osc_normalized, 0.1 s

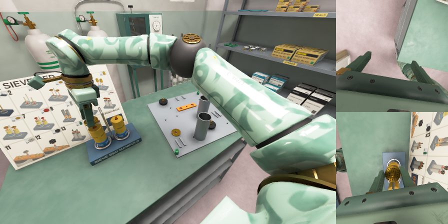R 560 8 175, -4 21 -98, 98 19 0, 42. L 409 407 232, 0 0 -100, 0 -100 0, 110. Base. Head -34 40. Camera 163 -47 459, 63 -43 -65, -56 -83 0

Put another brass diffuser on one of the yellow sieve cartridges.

[0.002, 0.003, -0.024, 0.000, 0.000, 0.000, 0.41, 0.000, 0.000, 0.000, 0.000, 0.000, 0.000, -1.00, 0.000, 0.000, 0.000, 0.000, 0.000]
